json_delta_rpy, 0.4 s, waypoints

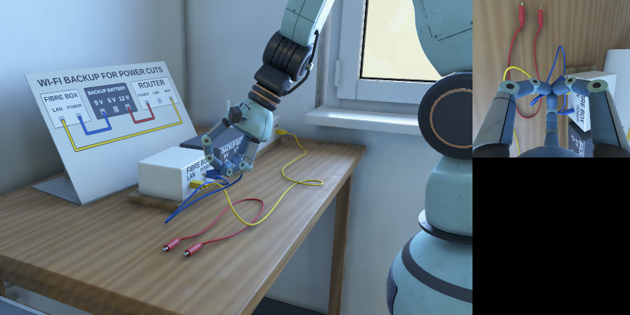R 368 -5 875, 41 31 -86, 83 -51 21, 5, tips 0 -8 133, 10 6 130, -10 7 133. Base. Camera 3 685 1144, 41 -86 -29, -90 -43 0

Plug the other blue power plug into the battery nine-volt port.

{"arm": {"position": {"x": -5.2, "y": -156.6, "z": -21.1}, "rotation": {"roll": -2.0, "pitch": -2.7, "yaw": -26.6}, "grip": 0.00, "thumb": {"thumb_x": 0.0, "thumb_y": 4.0, "thumb_z": -3.0}, "index": {"index_x": -0.6, "index_y": -0.5, "index_z": -0.1}, "middle": {"middle_x": 3.9, "middle_y": -3.8, "middle_z": -3.3}}}
